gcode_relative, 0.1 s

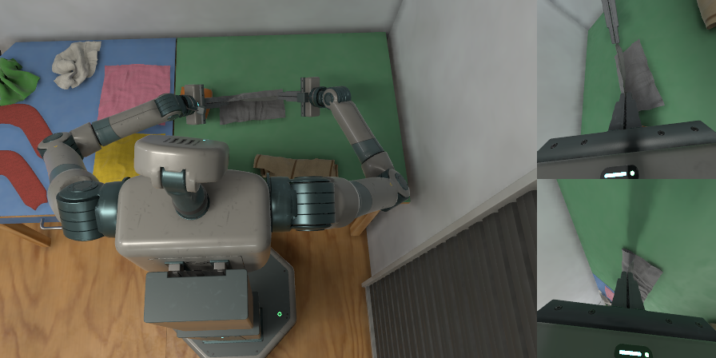R 626 -223 887, 42 63 -65, -84 0 -54, 2. L 607 -16 891, 42 -62 -66, -84 0 -54, 2. Base. Camera -215 -135 2357, 34 -2 -94, -3 -100 1

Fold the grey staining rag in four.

T1 G91 G1 X-3.6 Y0.3 Z-6.1 A-0.2 B-1.0 C0.1 S0.0
T2 G91 G1 X-4.7 Y0.4 Z-6.2 A0.0 B-1.3 C0.1 S0.6
